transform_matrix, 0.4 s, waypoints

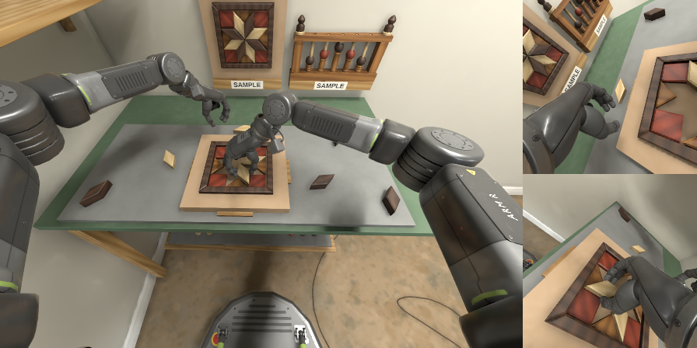R 479 62 64, -4 -2 -100, -5 100 -1, 31, tips 14 23 124, 24 69 125, 6 68 125, -10 43 56, -22 41 51. L 669 157 104, 0 0 -100, -70 71 0, 26, tips 15 -26 124, 24 -67 125, 6 -67 125, -10 -40 66, -22 -39 60. Base. Head 1 47. Camera 110 2 517, 62 1 -78, 1 -100 0
right matrix: -0.998 -0.052 -0.036 0.479 -0.051 0.999 -0.016 0.062 0.037 -0.015 -0.999 0.064; gripper: 0.031; thumb: 0.014 0.023 0.124; index: 0.024 0.069 0.125; middle: 0.006 0.068 0.125; ring: -0.010 0.043 0.056; little: -0.022 0.041 0.051
left matrix: -0.711 -0.703 0.001 0.669 -0.703 0.711 0.000 0.157 -0.001 -0.001 -1.000 0.104; gripper: 0.026; thumb: 0.015 -0.026 0.124; index: 0.024 -0.067 0.125; middle: 0.006 -0.067 0.125; ring: -0.010 -0.040 0.066; little: -0.022 -0.039 0.060
base: 0.000 0.000 0.000
head: 0.013 0.824

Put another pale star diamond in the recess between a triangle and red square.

right matrix: -0.999 -0.052 -0.002 0.477 -0.052 0.999 0.001 0.061 0.002 0.001 -1.000 0.060; gripper: 0.016; thumb: 0.014 0.032 0.122; index: 0.023 0.065 0.124; middle: 0.007 0.064 0.124; ring: -0.011 0.043 0.056; little: -0.021 0.041 0.051
left little: -0.021 -0.039 0.060
